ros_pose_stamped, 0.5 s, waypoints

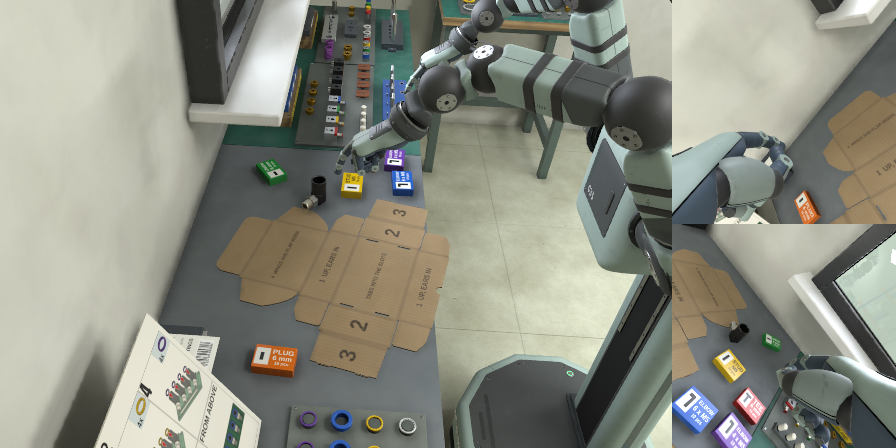R 417 -358 254, 0 0 -100, 100 0 0, 0, tips 30 69 79, 25 97 100, 5 33 63, -8 31 62. L 557 73 321, 0 0 -100, -100 0 0, 0, tips 27 -66 79, 24 -92 102, 4 -34 54, -8 -32 50. Base. Camera 585 909 936, 2 -76 -66, -100 -6 3
right_pose: {position: {x: 0.4167, y: -0.3584, z: 0.2541}, orientation: {x: -0.707, y: -0.707, z: 0.000, w: 0.001}}
right_gripper: {position: 0.0000}
right_thumb: {thumb_x: 0.0303, thumb_y: 0.0688, thumb_z: 0.0790}
right_index: {index_x: 0.0247, index_y: 0.0967, index_z: 0.1001}
right_middle: {middle_x: 0.0046, middle_y: 0.0334, middle_z: 0.0628}
right_ring: {ring_x: -0.0083, ring_y: 0.0307, ring_z: 0.0620}
left_pose: {position: {x: 0.5570, y: 0.0734, z: 0.3208}, orientation: {x: 0.707, y: -0.707, z: -0.001, w: 0.000}}
left_gripper: {position: 0.0000}
left_thumb: {thumb_x: 0.0274, thumb_y: -0.0655, thumb_z: 0.0790}
left_index: {index_x: 0.0240, index_y: -0.0921, index_z: 0.1017}
left_middle: {middle_x: 0.0044, middle_y: -0.0338, middle_z: 0.0540}
left_ring: {ring_x: -0.0084, ring_y: -0.0315, ring_z: 0.0495}
base: {forward: 0.0000, left: 0.0000, turn_left: 0.000}

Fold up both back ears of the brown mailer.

right_thumb: {thumb_x: 0.0283, thumb_y: 0.0658, thumb_z: 0.0790}
right_index: {index_x: 0.0241, index_y: 0.0921, index_z: 0.1022}
right_middle: {middle_x: 0.0047, middle_y: 0.0343, middle_z: 0.0536}
right_ring: {ring_x: -0.0082, ring_y: 0.0319, ring_z: 0.0495}
left_pose: {position: {x: 0.5661, y: 0.0889, z: 0.2908}, orientation: {x: 0.672, y: -0.740, z: -0.016, w: 0.006}}
left_thumb: {thumb_x: 0.0267, thumb_y: -0.0663, thumb_z: 0.0794}
left_index: {index_x: 0.0247, index_y: -0.0921, index_z: 0.1022}
left_middle: {middle_x: 0.0044, middle_y: -0.0338, middle_z: 0.0538}
left_ring: {ring_x: -0.0084, ring_y: -0.0315, ring_z: 0.0496}
base: {forward: -0.0002, left: 0.0004, turn_left: 0.000}
